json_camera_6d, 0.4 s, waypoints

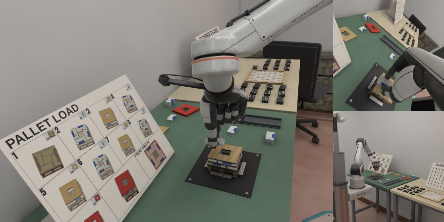R 137 73 705, 7 90 43, 35 -42 83, 10, tips 22 43 176, 23 85 178, 9 64 89, -14 60 80, -31 59 72. Base. Camera 483, -9 -90 -42
{"arm": {"position": [0.137, 0.073, 0.705], "rotation": [-0.932, -0.093, 0.350, 0.355, -0.425, 0.833], "gripper": 0.010, "thumb": [0.022, 0.043, 0.176], "index": [0.023, 0.085, 0.178], "middle": [0.009, 0.064, 0.089], "ring": [-0.014, 0.060, 0.080], "little": [-0.031, 0.059, 0.072]}, "base": [0.000, 0.000, 0.000]}

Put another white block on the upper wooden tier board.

{"arm": {"position": [0.145, 0.092, 0.693], "rotation": [-0.901, -0.107, 0.421, 0.426, -0.412, 0.806], "gripper": 0.000, "thumb": [0.022, 0.054, 0.174], "index": [0.024, 0.075, 0.175], "middle": [0.009, 0.064, 0.089], "ring": [-0.014, 0.061, 0.080], "little": [-0.030, 0.059, 0.073]}, "base": [0.000, 0.000, 0.000]}
